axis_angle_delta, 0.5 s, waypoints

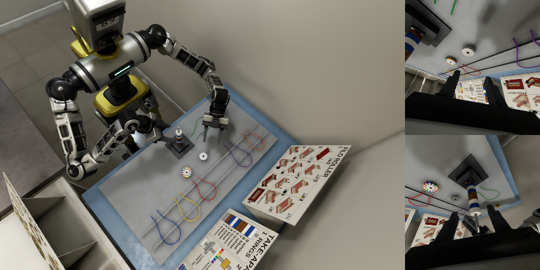R 391 -12 183, 30 53 -79, -87 49 0, 63. L 531 116 130, 38 -55 -74, 82 58 -1, 54. Base. Camera 734 -232 984, -26 35 -90, 72 69 6

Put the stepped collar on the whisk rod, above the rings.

right position: 7.4 -3.6 -5.7; rotation: 0.00 0.01 1.00 22.9
left position: -0.4 -4.6 -6.0; rotation: 0.14 0.09 0.99 25.0
base: 0.0 0.0 0.0
